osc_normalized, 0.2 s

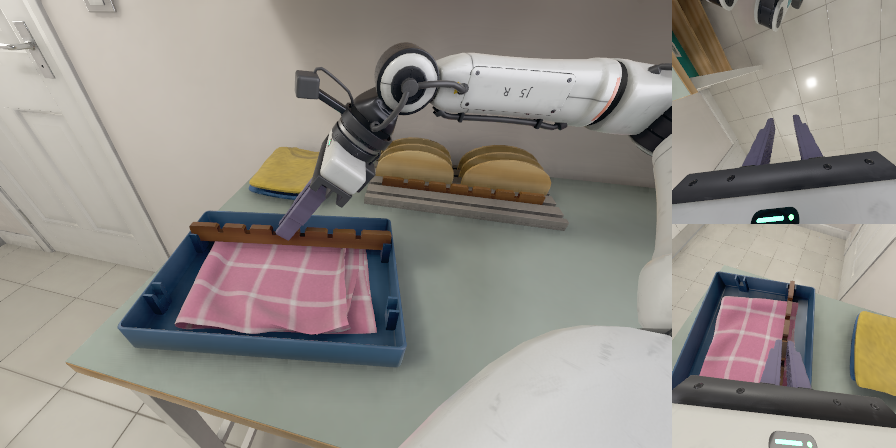R 459 -197 61, 38 44 -82, 76 -65 0, 9. L 384 359 94, 19 -4 -98, -49 86 -14, 34. Base. Head -37 38. Camera 139 -52 333, 63 -47 -61, -60 -80 0

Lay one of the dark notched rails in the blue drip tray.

[-0.003, 0.002, 0.007, 0.009, -0.006, -0.003, 0.63, 0.000, 0.000, 0.000, 0.000, 0.000, 0.000, 0.46, 0.000, 0.000, 0.000, 0.000, 0.000]
